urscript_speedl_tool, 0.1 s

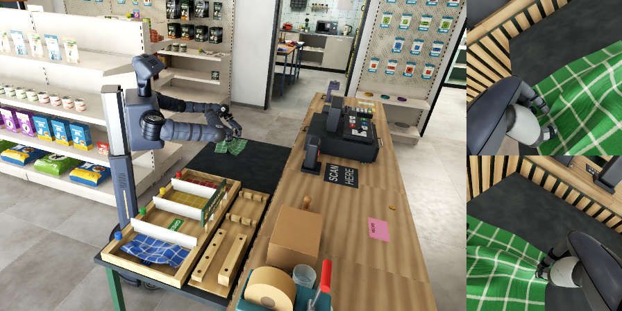R 14 862 1734, 9 98 17, 93 -2 -37, 0, tips 15 42 126, 17 55 127, 7 45 63, -10 43 56, -22 42 51. L 61 914 1886, -4 98 -18, -95 2 32, 13, tips 15 -23 125, 16 -58 126, 7 -43 74, -10 -40 66, -21 -39 60. Base. Camera 929, 3 49 87, 100 -5 0

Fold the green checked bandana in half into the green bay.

speedl(in_tool([0.000, 0.000, 0.000, 0.00, 0.00, 0.00]), a=5) # right
rq_move(255) # right
set_thumb([0.000, 0.000, 0.000]) # right
set_index([0.000, 0.000, 0.000]) # right
set_middle([0.000, 0.000, 0.000]) # right
set_ring([0.000, 0.000, 0.000]) # right
set_little([0.000, 0.000, 0.000]) # right
speedl(in_tool([0.000, 0.000, 0.000, 0.00, 0.00, 0.00]), a=5) # left
rq_move(233) # left
set_thumb([0.000, 0.000, 0.000]) # left
set_index([0.002, 0.014, 0.000]) # left
set_middle([0.000, 0.000, 0.000]) # left
set_ring([0.000, 0.000, 0.000]) # left
set_little([0.000, 0.000, 0.000]) # left
set_base([0.000, 0.000, 0.00])
